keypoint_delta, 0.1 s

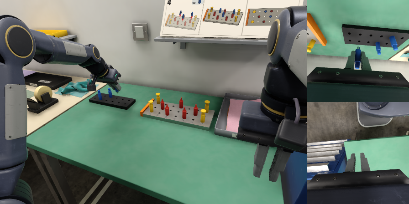R 177 279 227, 0 100 0, -90 0 43, 13. L -190 354 776, 25 82 52, -90 0 43, 15. Base. Camera 451, -3 49 87, 100 7 0

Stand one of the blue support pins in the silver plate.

R500500500 L506492498513501494488501506 B500500500
